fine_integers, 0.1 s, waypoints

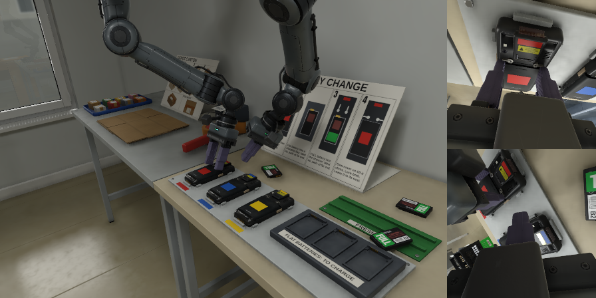R 278 -34 71, -46 39 -80, 80 -22 -56, 0. L 204 45 36, -42 -8 -91, 18 -98 0, 46. Base. Camera -134 -835 489, 36 84 -40, 90 -42 -8
27772,-3370,7130,-20595,-14414,2128,0,20366,4463,3623,30153,2677,-6729,4615,0,0,0

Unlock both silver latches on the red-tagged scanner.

27824,-3369,7151,-20663,-14406,2145,0,20894,4567,3633,30205,2660,-6609,4610,-43,11,0
